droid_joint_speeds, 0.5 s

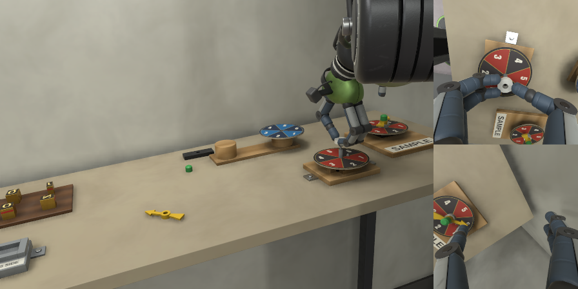R joints -1 28 63 17 -115 27, 623 -187 123, 22 0 -98, 89 -40 20, 126, tips 0 -75 146, 12 74 147, -12 74 147. L joints -33 -13 103 -28 -60 -133, 403 68 64, 1 0 -100, 99 11 1, 15, tips 0 17 129, 12 -16 131, -12 -14 131. Torso joints 805. Camera -224 502 352, 90 -25 -35, -30 -95 -9

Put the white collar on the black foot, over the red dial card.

[0.00, 0.00, 0.00, 0.00, 0.00, 0.00, 0.00, 0.000, 0.000, 0.000, 0.000, 0.000, 0.000, 0.000, 0.000, 0.000, 0.01, 0.01, -0.05, 0.01, 0.04, 0.01, 0.99, 0.000, 0.000, 0.000, 0.000, 0.000, 0.000, 0.000, 0.000, 0.000, 0.000]
